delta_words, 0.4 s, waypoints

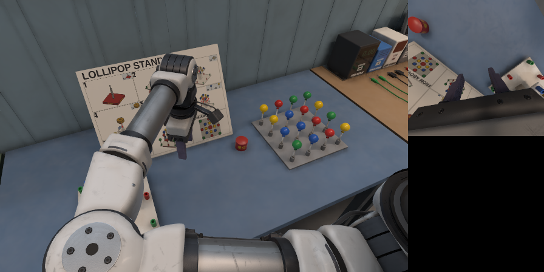R -57 501 451, 0 100 0, -19 0 -98, 55. Base. Camera 636, -1 72 70, 100 2 0

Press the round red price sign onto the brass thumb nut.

R right 98 down 40 away 64 tipaway 0 B500500500
